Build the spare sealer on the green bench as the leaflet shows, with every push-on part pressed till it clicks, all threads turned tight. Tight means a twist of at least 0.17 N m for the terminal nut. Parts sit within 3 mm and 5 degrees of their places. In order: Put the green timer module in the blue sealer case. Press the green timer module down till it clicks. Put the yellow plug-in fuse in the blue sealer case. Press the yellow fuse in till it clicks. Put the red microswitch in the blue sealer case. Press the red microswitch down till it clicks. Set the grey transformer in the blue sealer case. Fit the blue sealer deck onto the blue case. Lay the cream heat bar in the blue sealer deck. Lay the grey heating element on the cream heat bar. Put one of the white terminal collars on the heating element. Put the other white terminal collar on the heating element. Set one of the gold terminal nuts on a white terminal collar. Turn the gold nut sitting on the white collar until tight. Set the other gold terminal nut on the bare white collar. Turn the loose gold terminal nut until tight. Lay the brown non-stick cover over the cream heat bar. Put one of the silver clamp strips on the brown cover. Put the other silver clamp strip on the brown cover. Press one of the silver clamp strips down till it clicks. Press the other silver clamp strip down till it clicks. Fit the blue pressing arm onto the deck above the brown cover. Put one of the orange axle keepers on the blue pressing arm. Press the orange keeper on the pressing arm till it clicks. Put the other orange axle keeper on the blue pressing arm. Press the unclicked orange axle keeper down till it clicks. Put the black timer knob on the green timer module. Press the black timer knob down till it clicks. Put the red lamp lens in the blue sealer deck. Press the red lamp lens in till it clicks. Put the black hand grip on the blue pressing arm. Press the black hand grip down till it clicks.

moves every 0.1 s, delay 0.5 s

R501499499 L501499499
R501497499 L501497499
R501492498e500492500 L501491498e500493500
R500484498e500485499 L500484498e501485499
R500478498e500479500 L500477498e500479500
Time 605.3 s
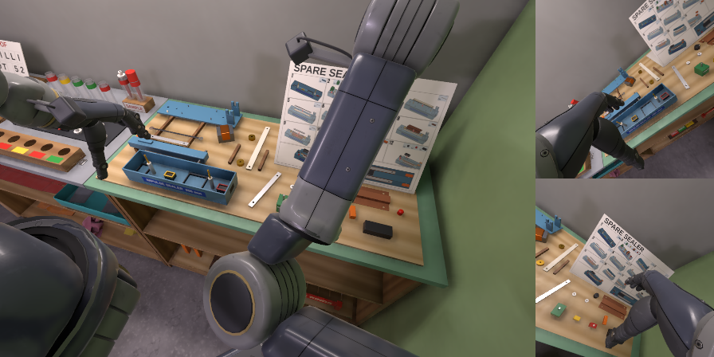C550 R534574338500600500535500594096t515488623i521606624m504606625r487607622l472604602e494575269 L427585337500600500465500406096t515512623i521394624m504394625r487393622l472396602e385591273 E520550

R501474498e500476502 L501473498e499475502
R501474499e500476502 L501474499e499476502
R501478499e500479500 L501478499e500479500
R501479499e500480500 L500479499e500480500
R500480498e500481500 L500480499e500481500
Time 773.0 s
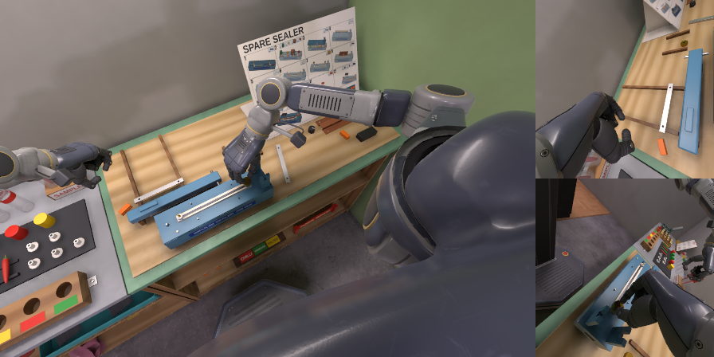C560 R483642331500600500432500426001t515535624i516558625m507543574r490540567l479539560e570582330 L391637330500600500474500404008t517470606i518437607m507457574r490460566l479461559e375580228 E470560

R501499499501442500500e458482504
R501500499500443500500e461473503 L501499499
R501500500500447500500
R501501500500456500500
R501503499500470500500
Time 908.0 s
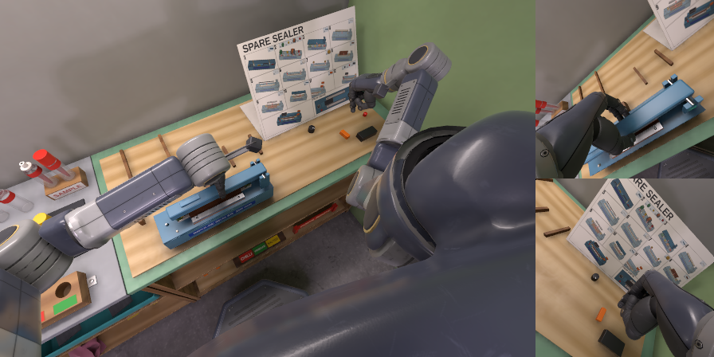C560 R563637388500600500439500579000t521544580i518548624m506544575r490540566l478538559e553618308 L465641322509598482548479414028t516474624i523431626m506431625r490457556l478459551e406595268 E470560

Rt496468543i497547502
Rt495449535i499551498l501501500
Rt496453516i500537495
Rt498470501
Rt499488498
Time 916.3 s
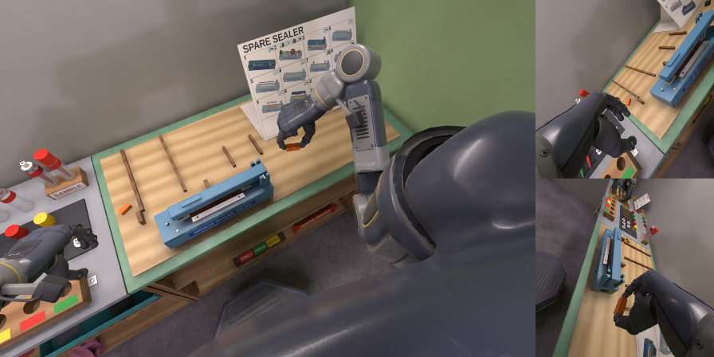C560 R511627345501600501402501482018t515523624i515569625m506545563r490543556l478542551e555623297 L407624276500600500513500401038t515479624i524426625m506427625r490460566l479461559e388583175 E470560

R499501498500499501500
hold
hold
R501501500
R501503500500499500500e505498502
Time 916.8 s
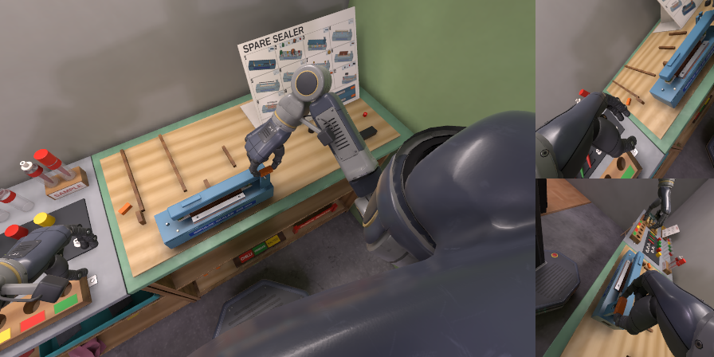C560 R495633331501600500413501451018t515523624i515569625m506545563r490543556l478542551e558621299 L407624276500600500513500401038t515479624i524426625m506427625r490460566l479461559e388583175 E470560

R501505500e507497502
R502506500e506497500
R501505499e504498499
hold
hold
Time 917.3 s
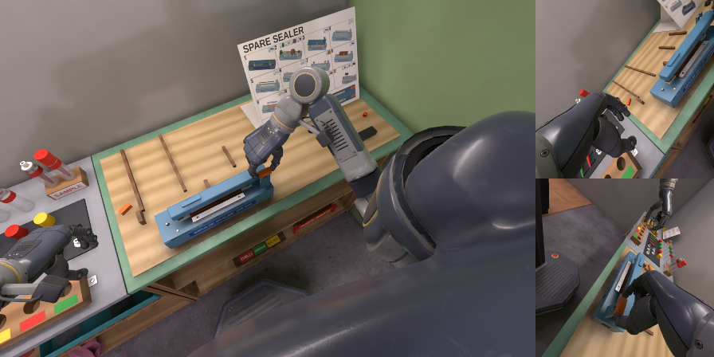C560 R495633331500600500413500450018t515523624i515569625m506545563r490543556l478542551e558622299 L407624276500600500513500401038t515479624i524426625m506427625r490460566l479461559e388583175 E470560

hold
R501500500
R501501499e504498502
R501501499
hold
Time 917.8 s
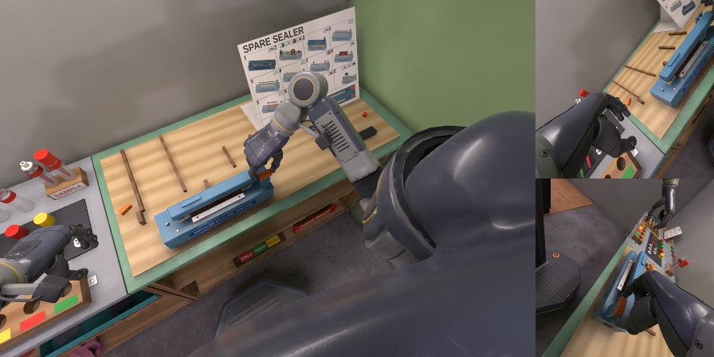C560 R495636331500600500414500450018t515523624i515569625m506545563r490543556l478542551e561621298 L407625276500600500513500401038t515479624i524426625m506427625r490460566l479461559e388583175 E470560

hold
Rt500505499i501495499
Rt499500500i500499500e504497503
Rt500498500i500502500
Rt500497500i500503500
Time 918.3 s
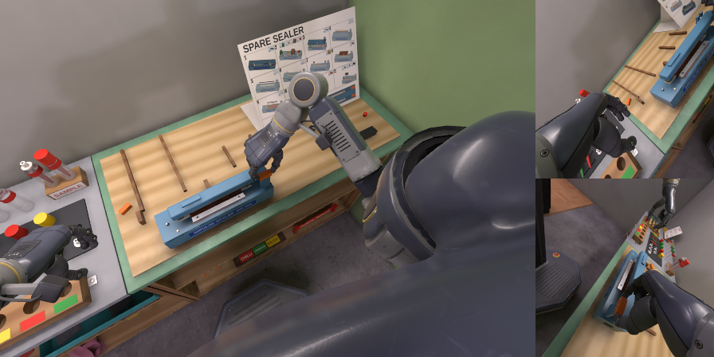C560 R495636331500600500414500450018t515523624i515569625m506545563r490543556l478542551e562620299 L407624276500600500513500401038t515479624i524426625m506427625r490460566l479461559e388583175 E470560

Ri500503500
Rt500498500
Ri500502500m500499505r500498503l500499504
Rm500498507r500497504l500499503
Rm500499508r500499505l501498506
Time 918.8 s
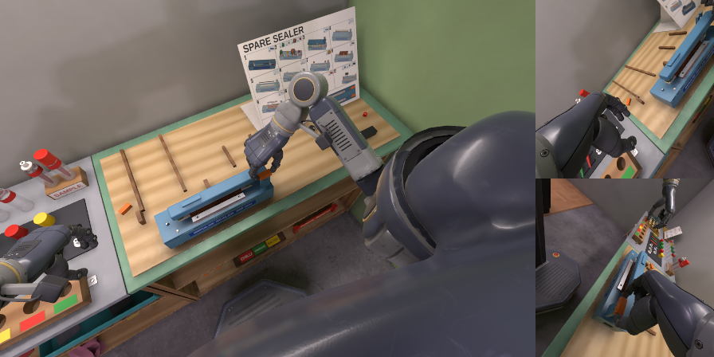C560 R495636331500600500414500450020t515522624i515570625m506545563r490543556l478542551e563619299 L407624276500600500513500401038t515479624i524426625m506427625r490460566l479461559e388583175 E470560

Ri500501500m500500506r500499503l500499503
R501497499m500500505
R501492499r500500502l500500502e506493507
R501489499r500500502e509490510
R501489500e507491510
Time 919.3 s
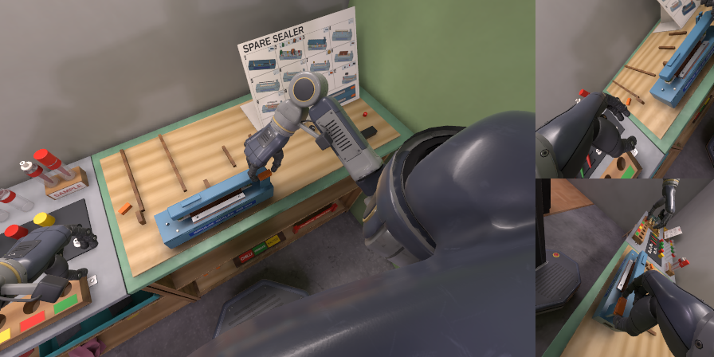C560 R495636331500600500414500450024t515519624i515573625m506544568r490541559l478541554e563619299 L407624276500600500513500401038t515479624i524426625m506427625r490460566l479461559e388583175 E470560

R500492499r500500502l501500502e505494507
R500496499r500500502
Rr500500502
hold
hold
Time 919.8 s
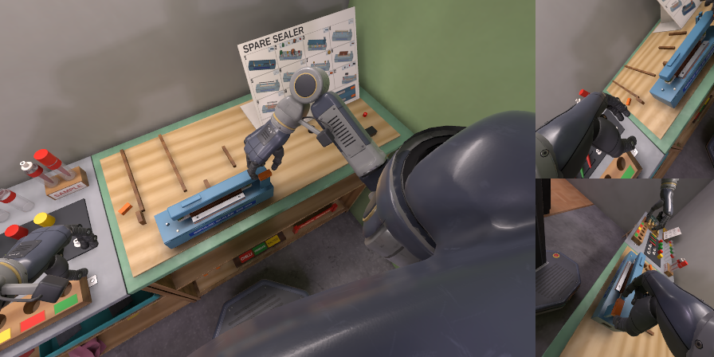C560 R495633331500600500414500450024t515519624i515574625m506543574r490541563l478540558e565617302 L407624276500600500513500401038t515479624i524426625m506427625r490460566l479461559e388583175 E470560

hold
hold
R501500500
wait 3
Rt500508500i500492500
Rt500512500i500488500
Rt500512500i500488500
Rt500501500i500498500
Rt501505499i501494499m500500499r500500499l500500499
Rt500503500i500497500m500500501r500500501l500499500
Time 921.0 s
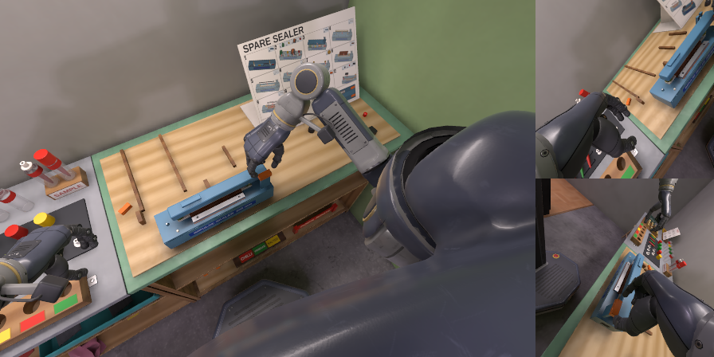C560 R495632331500600500414500450024t515519624i515574625m506543574r490541565l479539559e566616303 L407624276500600500513500401038t515479624i524426625m506427625r490460566l479461559e388583175 E470560

hold
Rt500499500m500500501l500500501
Rt500504499i501494499m500500499r500500499l500500499
Rt500501500i500499500m499500500r500499500l501500500
R501502499i500501500
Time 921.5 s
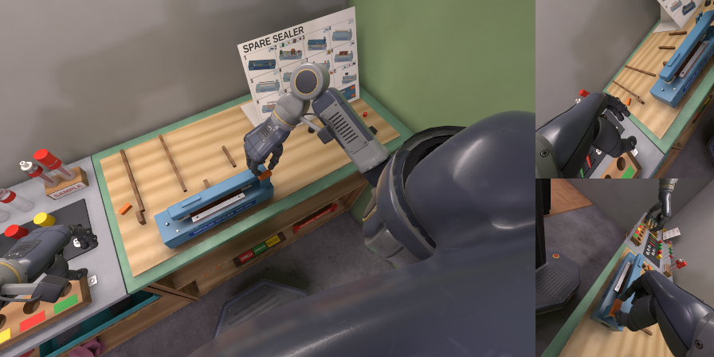C560 R495632331500600500414500450009t515529624i516563625m506543574r490541565l479539559e566616303 L407624276500600500513500401038t515479624i524426625m506427625r490460566l479461559e388583175 E470560

R501505499r500500501
R501507499
R501507499m501500500
R501508500
R502513500
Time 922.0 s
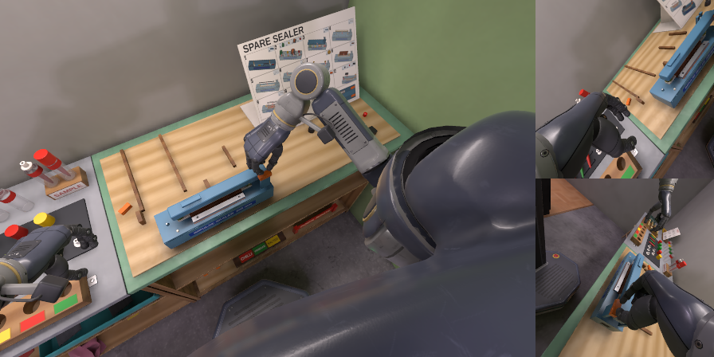C560 R495632331500600500414500450001t515534624i516557625m506543574r490540566l478539559e566616303 L407624276500600500513500401038t515479624i524426625m506427625r490460566l479461559e388583175 E470560

R502516501
R502516501
R502517501
Rt500505499i500497499m500500498r500500499l500500499
R502514501t501509498i501493498m500500497r500500497l500500498
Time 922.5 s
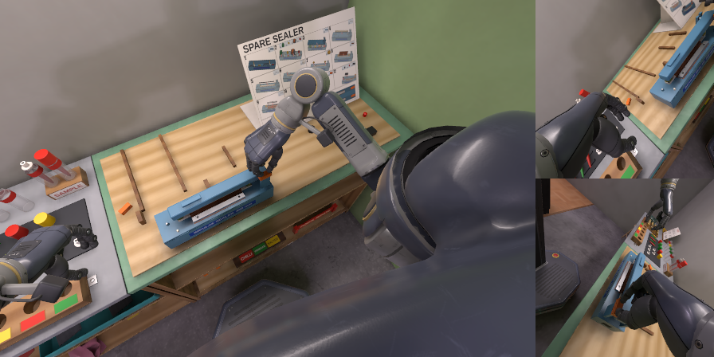C560 R495634332499600500414500450003t515533624i516559625m506544575r490540566l479539559e566617302 L407624276500600500513500401038t515479624i524426625m506427625r490460566l479461559e388583175 E470560

R501507501t501510498i501492498l501500497
R500500501m500500497r500500497
R499493499t501508498m500500497r500500497l501500497
R500490498t499494501i499508502m499500502r500500502l500500502
R500493498r500500502l500500502
Rm500499503r500501503
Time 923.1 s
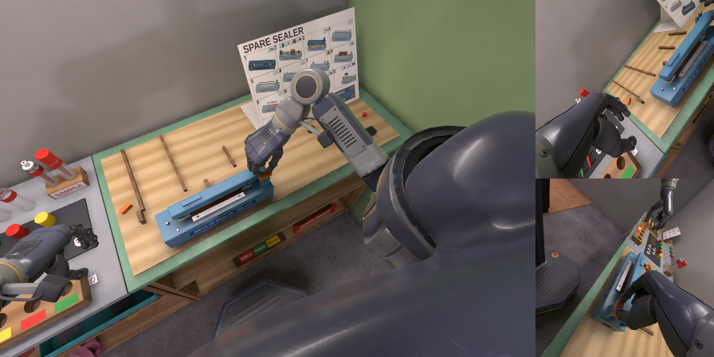C560 R495634332499600501413500450002t515534624i516559625m507544573r490540565l479539559e566617302 L407625276500600500513500401038t515479624i524426625m506427625r490460566l479461559e388583176 E470560

Rm500500502r500500502l500500501
R501500500m500500501l500500501
Rl500500501
R501505499
R500510499
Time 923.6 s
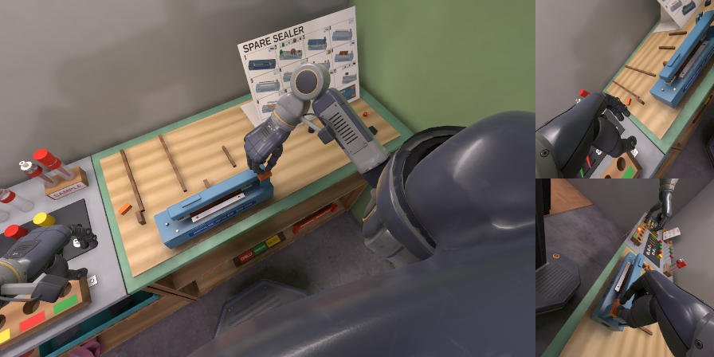C560 R495632331500600500414500450000t515536624i516557625m506544573r490540564l479539558e566616303 L407624276500600500513500401038t515479624i524426625m506427625r490460566l479461559e388583175 E470560

R500503499
R501492499e505494507
R501492499e506493508
hold
L501499499
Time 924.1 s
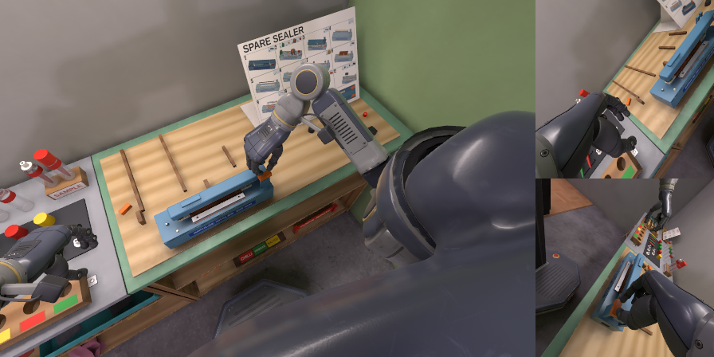C560 R495632331500600500414500450003t515533624i516560625m506544574r491540566l479539559e566616303 L407624276500600500513500401038t515479624i524426625m506427625r490460566l479461559e388583175 E470560

hold
R499499499t500496500i499505500
R487497498501498501500t500487500i499513500
R472496496503496502500t500486500i499515500
R459496494504495502500
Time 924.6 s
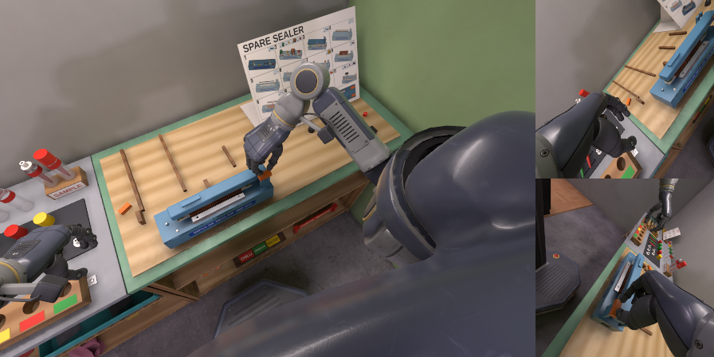C560 R495631331500600500414500450003t515533624i516560625m506544574r491540566l479539559e567615304 L407624276500600500513500401038t515479624i524426625m506427625r490460566l479461559e388583175 E470560

R451496492504494503500
R448497492505493504500
R448499492505493504500e471490523
R449500492505494504500e469488521
R449500492505494504500e466489518
R449500492505493505500e464490515
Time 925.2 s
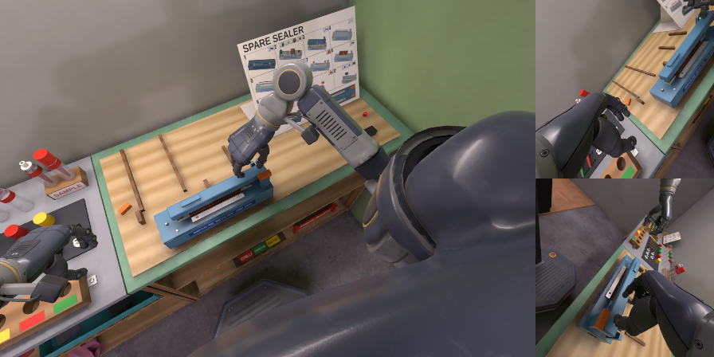C560 R484630330498600503416500445023t515520624i515574625m506544575r491540566l479539559e562613310 L407624276500600500513500401038t515479624i524426625m506427625r490460566l479461559e388583175 E470560

R449501492505493505500e463489513
R450504493504494505500e463490509
R452508494504494505500e464491504
R455513494504494505500e466493500
R457517494504495505500e467495498
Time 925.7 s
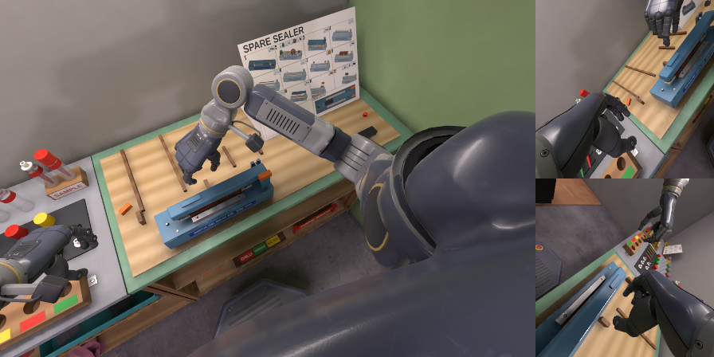C560 R455630326491599511424501435026t515519624i515575625m506544575r491540566l479539559e545608322 L407624276500600500513500401038t515479624i524426625m506427625r490460566l479461559e388583175 E470560

R461521495503495504500
R464523495503495504500
R467526496503496504500
R470528497503496504500
R471529497502496504500
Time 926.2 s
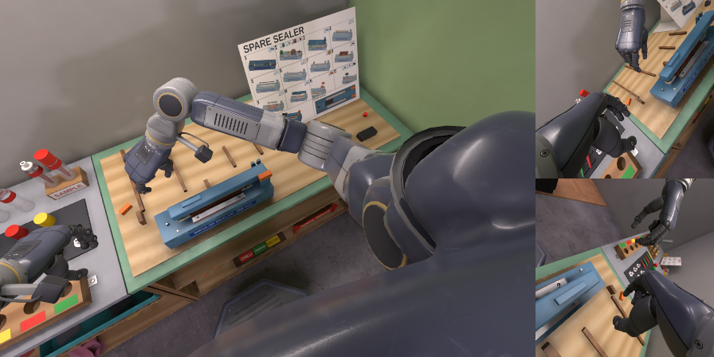C560 R427633323482597517433500426026t515519624i515576625m506544575r491540566l479539559e525603327 L407624276500600500513500401038t515479624i524426625m506427625r490460566l479461559e389583175 E470560

R472530497502496504500
R476527497502497503500
R480521498502497502500
R489512499
R498504499501500501500
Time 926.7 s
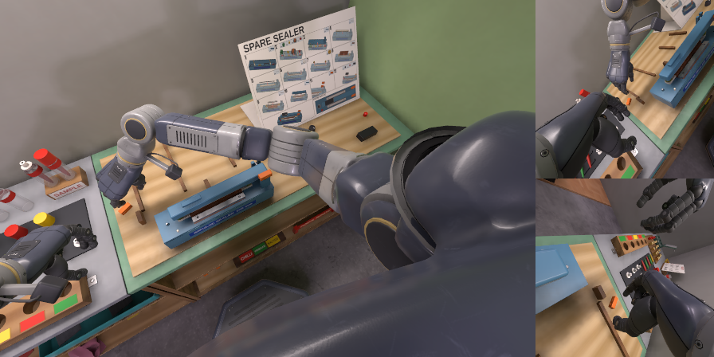C560 R406646320475595520439500421026t515519624i515576625m506544575r491540566l479539559e509601322 L407624276500600500513500401038t515479624i524426625m506427625r490460566l479461559e388583175 E470560

hold
hold
hold
hold
R501507500
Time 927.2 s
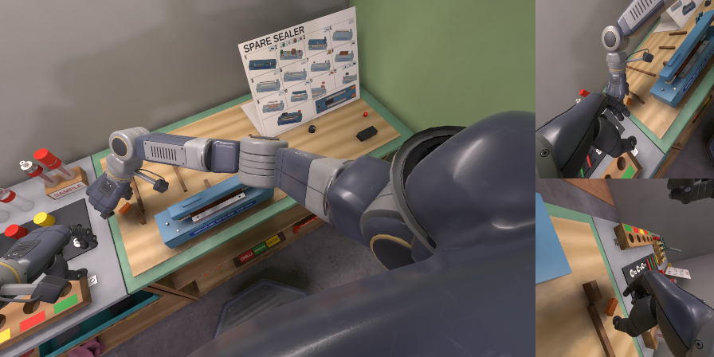C560 R394659319470593521444500417026t515519624i515576625m506544575r491540566l479539559e495599315 L407624276500600500513500401038t515479624i524426625m506427625r490460566l479461559e389583175 E470560

R501514501
R501514500
R501509500
R501504499
hold
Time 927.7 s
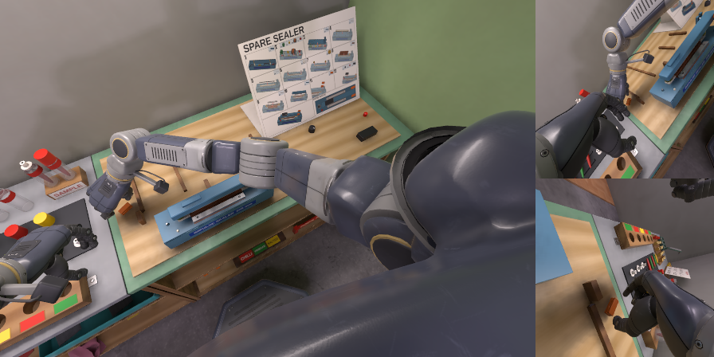C560 R394659319469593521444500417026t515519624i515576625m506544575r491540566l479539559e495599315 L407624276500600500513500401038t515479624i524426625m506427625r490460566l479461559e389583175 E470560

hold
hold
hold
R502499500
R502498500
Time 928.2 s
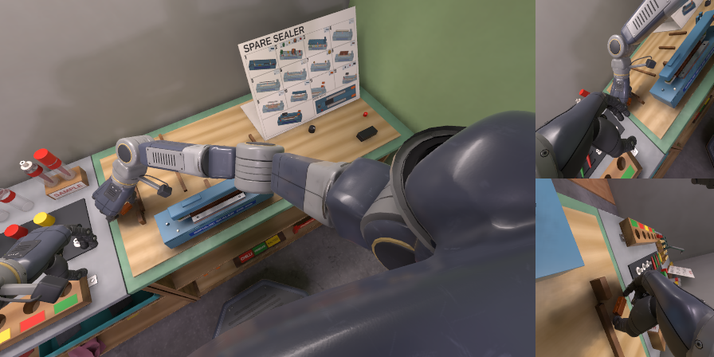C560 R393665319469593521444500417026t515519624i515575625m506544575r491540566l479539559e493600312 L407624276500600500513500401038t515479624i524426625m506427625r490460566l479461559e389583175 E470560

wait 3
Rt500505500i500496500
hold
Ri500496500
Rt500504500i500496500
Ri500496500
Rt500499500i500501500
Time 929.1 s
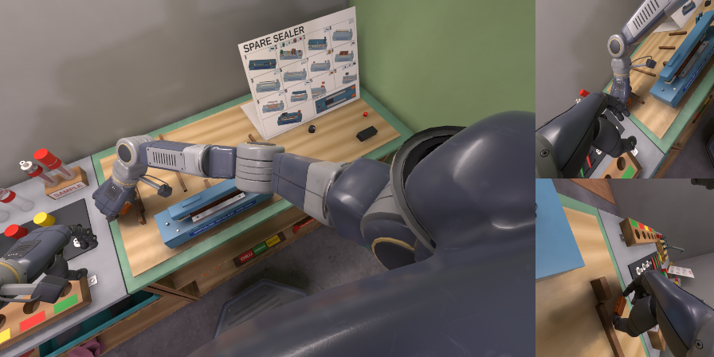C560 R394665319469593521444500417026t515519624i515575625m506544575r491540566l479539559e494600312 L407624276500600500513500401038t515479624i524426625m506427625r490460566l479461559e389583175 E470560

Rt500503499i500496499m500500499r500500499
Rt501507498i501492498m500500497r500500497l500501498
R502494500t501509498i501490498l501500497
R503485500m500500497r500500497
R509475501500502501500m500500497r500500497l501500497e515499515
R520468504500503500500m500500497
R531465506500504500500t501509499m500500497r500500497l500500498
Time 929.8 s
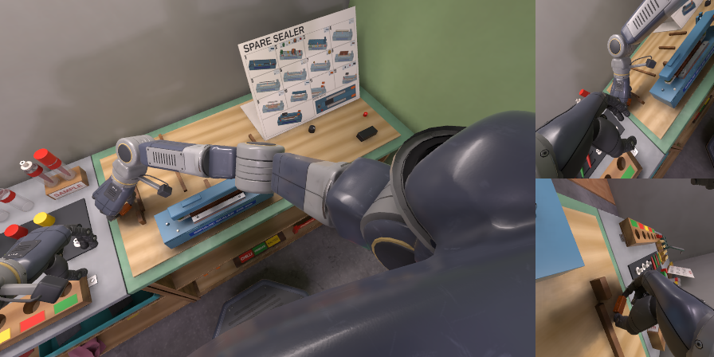C560 R394665319469593521444500417019t515523624i515572625m506544574r491540566l479539559e494600312 L407624276500600500513500401038t515479624i524426625m506427625r490460566l479461559e389583175 E470560

R536464508500505500500m500500497r499500497l500500498
R539465508499505500500
R540467509499505500500m500500497r500501497l500501498
R543471509500505499500
R546476510500506499500t500508498m500500497e539505505
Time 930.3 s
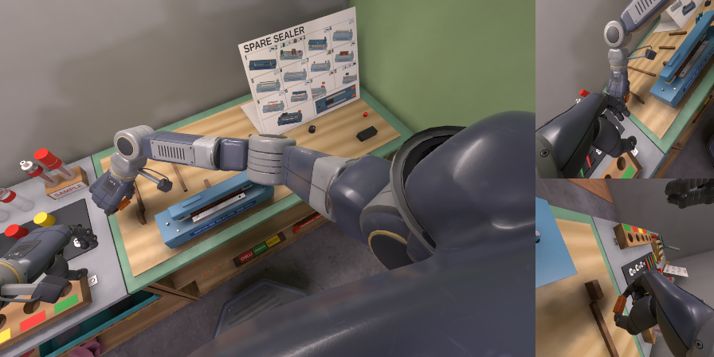C560 R398655320470593522442500419017t515524624i515570625m506544569r491540561l479539555e501600318 L407624276500600500513500401038t515479624i524426625m506427625r490460566l479461559e389583175 E470560

R549482511500506500500m500501498r499501499l500501499
R551487512500506500500
R551492512499507499500
R551496512499507499500r500502499l500501499
R552499512500506499500e538512481
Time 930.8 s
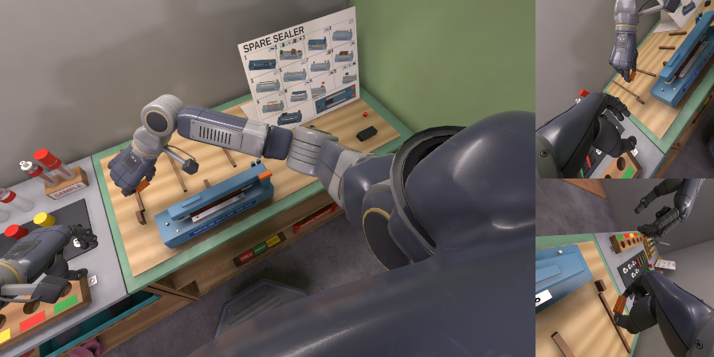C560 R419637325472593525434500425017t515525624i515570625m506544565r491540558l479540552e522604325 L407624276500600500513500401038t515479624i524426625m506427625r490460566l479461559e389583175 E470560

R552500512500506499500e537511478
R551500512500507500500e533511475
R550501512500507500500
R549502512500506499500
R548503511500506499500
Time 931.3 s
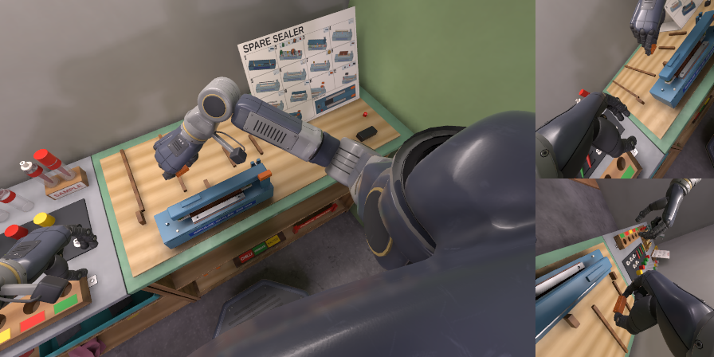C560 R446631332475593528425500434018t515525624i515570625m506545563r490541557l478541551e544611319 L407624276500600500513500401038t515479624i524426625m506427625r490460566l479461559e388583175 E470560

R543504510499505499500
R535505508499504499500
R524504506500503499500
R511502502
hold
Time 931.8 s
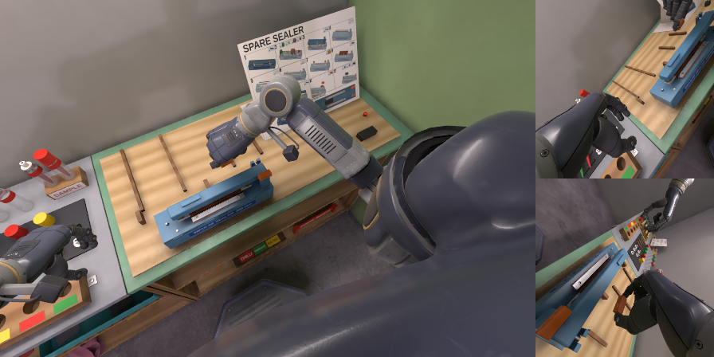C560 R473631338478592532417500444018t515525624i515570625m506545563r490543556l478542551e561617305 L407624276500600500513500401038t515479624i524426625m506427625r490460566l479461559e388583175 E470560

R500500500500500500500
hold
R501501500
R501505500
R501507501
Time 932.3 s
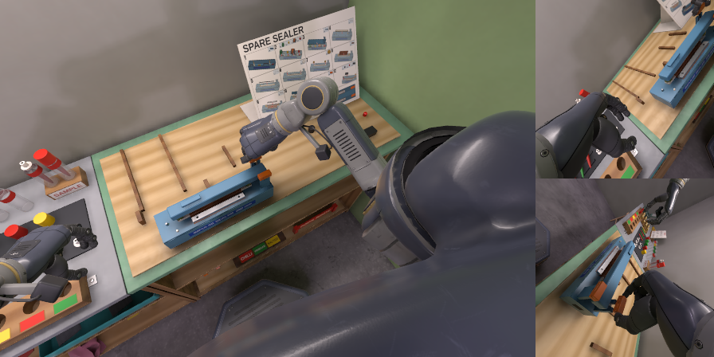C560 R489633342481593533413500450018t515525624i515570625m506545563r490543556l478542551e566620295 L407624276500600500513500401038t515479624i524426625m506427625r490460566l479461559e388583175 E470560

R501507500
R501505499
hold
hold
hold
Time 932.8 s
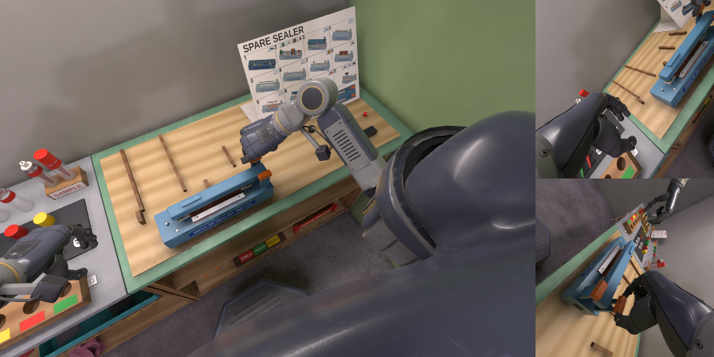C560 R489634342481593533413500450018t515525624i515570625m506545563r490543556l478542551e566620294 L407624276500600500513500401038t515479624i524426625m506427625r490460566l479461559e388583175 E470560

R501500500
R501501500
R500501499
Re503498501
hold
R501500500
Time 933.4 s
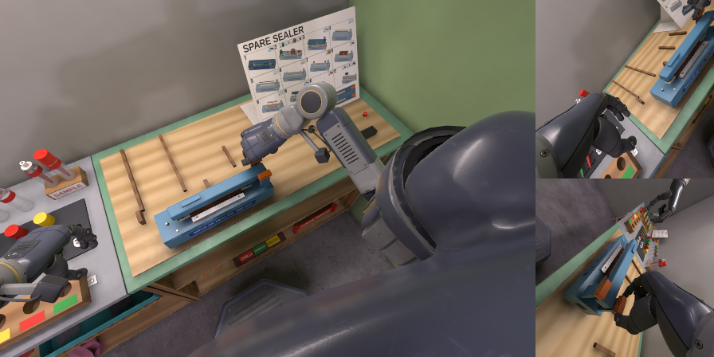C560 R489636343481593532413500450018t515525624i515570625m506545563r490543556l478542551e566621293 L407624276500600500513500401038t515479624i524426625m506427625r490460566l479461559e388583175 E470560

hold
Rt501506499i501494499
R501499499t500502500i500498500
Rt500499500i500501500
Rt500498500i500502500
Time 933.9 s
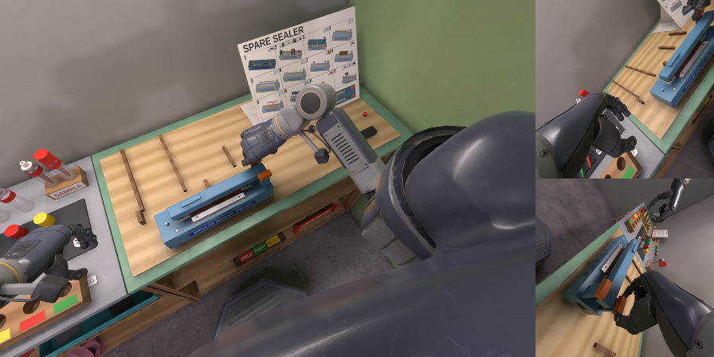C560 R489636343481593533413500450018t515525624i515570625m506545563r490543556l478542551e566621293 L407624276500600500513500401038t515479624i524426625m506427625r490460566l479461559e388583175 E470560

Rt500498500i500502500
hold
Rt500498500m500500501r500500501l500500501
Rt500498500m500499505r500500503l500498504
R500497499t500498500i500501500m500500506r500499503l500499503
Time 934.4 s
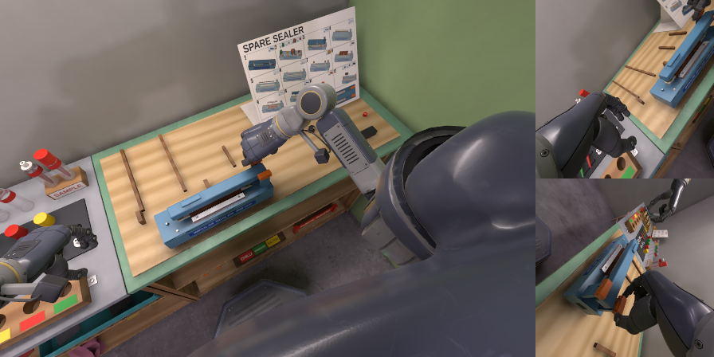C560 R489636343481593532413500450019t515524624i515571625m506545563r490543556l478542551e566621293 L407624276500600500513500401038t515479624i524426625m506427625r490460566l479461559e388583175 E470560

R500488499t500498500m500500506r500498507l501498505
R501480500497500499500m500500506r500499504l501500503
R500483501489500494500m500499505r500500504l500500503
R499491502481500489500r500500502l500500502
R498499503479500487500r500500502
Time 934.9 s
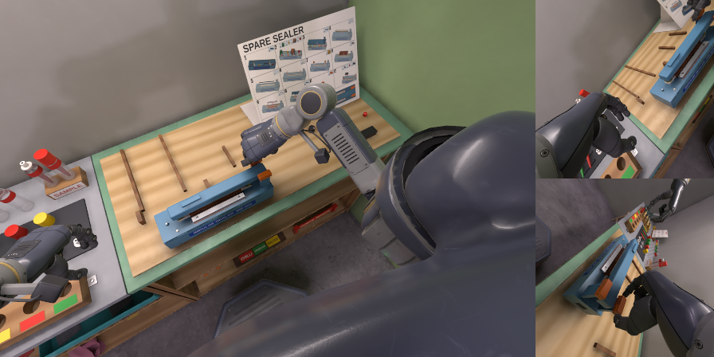C560 R489636343481593532413500450022t515521624i515573625m506544564r490543557l478541552e566621293 L407624276500600500513500401038t515479624i524426625m506427625r490460566l479461559e388583175 E470560

R498504502482500489500l500500501
R499504500490500494500r500500502l500500501
Rr500499501
R501499498500500500500r500499501
R501499499
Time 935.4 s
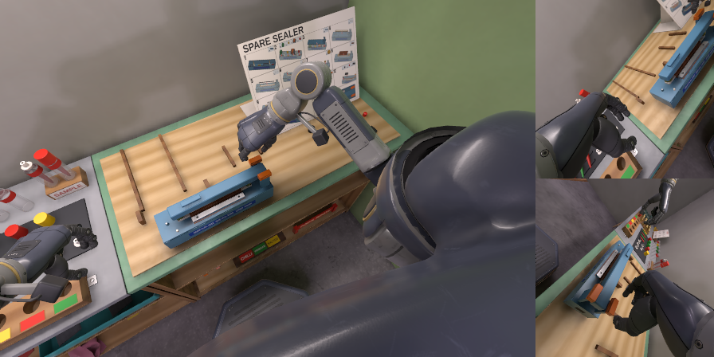C560 R489630343490598517413500450024t515520624i515574625m506543573r490541563l478540557e567614307 L407624276500600500513500401038t515479624i524426625m506427625r490460566l479461559e388583175 E470560

Rt500505500i500496500l501499501
Rt500512500i500489500
Ri500489500
Rt500510500i500489500
Rt500503499i500496499
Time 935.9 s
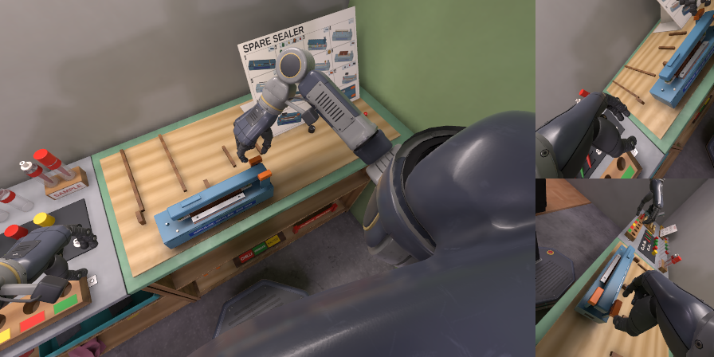C560 R489631342500600500413500450024t515519624i515574625m506543574r490540566l478540559e564609314 L407624276500600500513500401038t515479624i524426625m506427625r490460566l479461559e388583175 E470560

Rt500501500i500497500
Ri500498500
Rt501505499i501494499m500500499r500500498l500500499
Rt501500500i500499500m500500501r499500500l500501500
Rt501504499i501496499m500500499r500500499l500500499
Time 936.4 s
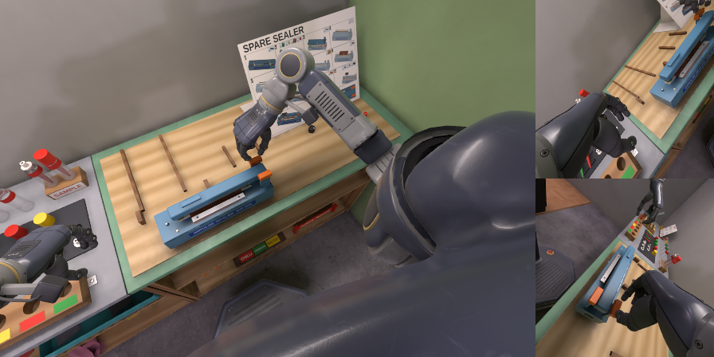C560 R488631343500600500413500450007t515531624i515563625m506543574r490540566l479539560e564609314 L407624276500600500513500401038t515479624i524426625m506427625r490460566l479461559e388583175 E470560

R501501499t500497501i500503501m500500501r500500501l500500501
R501504499t500502500i500498500m500501500l501500500
R501507499t500506498i501494498m500500497r500501498l500501498
R501508500t499500500i499502500m500500501r500500501l501500500
R501508500i499504501m500500501r500500501l500500501
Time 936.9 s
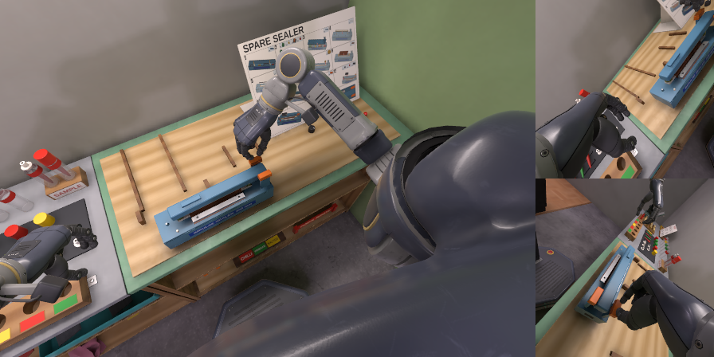C560 R488631343500600500413500450001t515534623i516557625m506543573r490540565l479539559e564609314 L407624276500600500513500401038t515479624i524426625m506427625r490460566l479461559e388583175 E470560

R502510500t499496502
R502514500i499505502
R502516501t500501500i500500501m500500499r500500499l500500499e502503496
R502517501t501505499i501496499m500500497r500500497l500500497
R502518501499500499500t500503499i500498499l501500497
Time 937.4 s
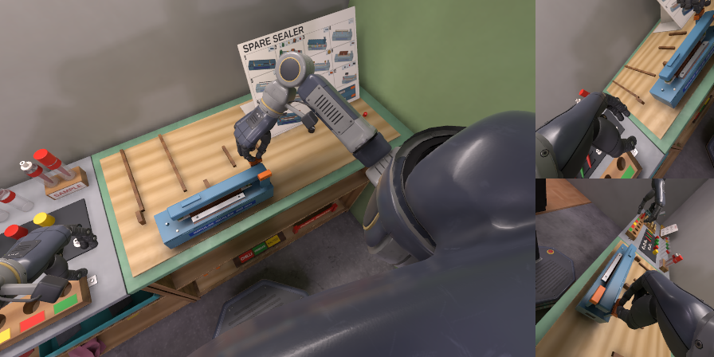C560 R489634342500600500413500450000t516537623i517554624m506543572r490541565l479540558e564610313 L407624276500600500513500401038t515479624i524426625m506427625r490460566l479461559e388583175 E470560

R502516501t500502500i500500499m500500497r500500497
R501509501t500501500i500501500m500500497r500500497l501500498
R500502501t500502500i500499500m500500497l500500498
R500495500t500504499i500496499m500500497r500500497l500500498
R500490499t500505499i500495499m500500497r500500497l500500498
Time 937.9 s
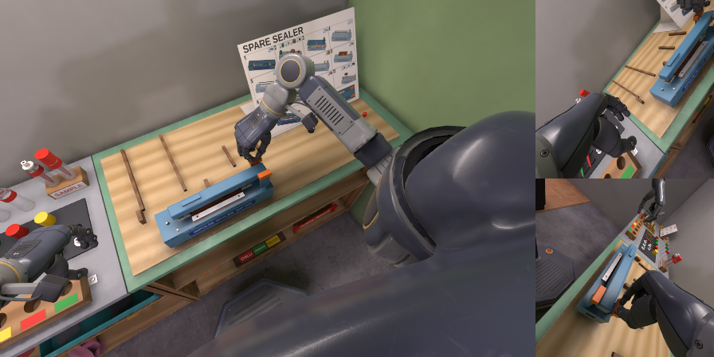C560 R488634344499600501413500450000t515538623i517554624m506544573r490540565l479539559e564610314 L407624277500600500513500401038t515479624i524426625m506427625r490460566l479461559e388583176 E470560

R500491498t499494502i499506502m500500506r500500505l500500504
R501496498
Rr500501504
Rr500500502l500500502
Rr500500501
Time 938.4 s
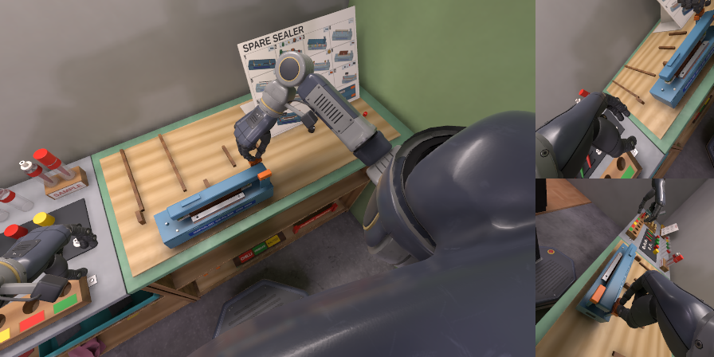C560 R489633343501600500413500450000t516540623i517554623m506544569r490540561l479539555e564609314 L407624276500600500513500401038t515479624i524426625m506427625r490460566l479461559e388583175 E470560

hold
R500500499
hold
hold
R502500501500501500500i500501500
